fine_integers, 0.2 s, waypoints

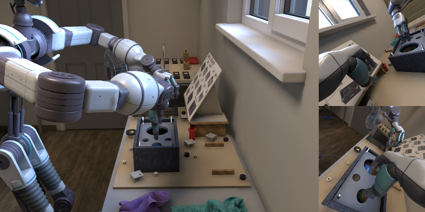R 587 -81 1007, 1 -1 -100, 0 100 -1, 81, tips 21 7 153, 34 109 155, 9 109 155. L 656 263 1038, 31 -35 -88, -58 67 -47, 34, tips 21 -30 153, 34 -85 154, 9 -86 155. Base. Camera 629 -1273 1588, -2 93 -37, 100 1 -3
58657,-8062,100701,-36,31346,-104,8093,2120,732,15324,3411,10875,15460,907,10856,15474,65643,26310,103751,-10104,27078,-6680,3445,2134,-3048,15335,3359,-8507,15435,887,-8560,15450,0,0,0

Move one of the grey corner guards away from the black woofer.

59032,-9891,101849,-205,31267,-231,8071,2127,745,15327,3407,10865,15460,901,10912,15472,65669,26294,103774,-10146,27133,-6662,3469,2158,-3096,15334,3361,-8504,15437,886,-8646,15445,-25,44,1
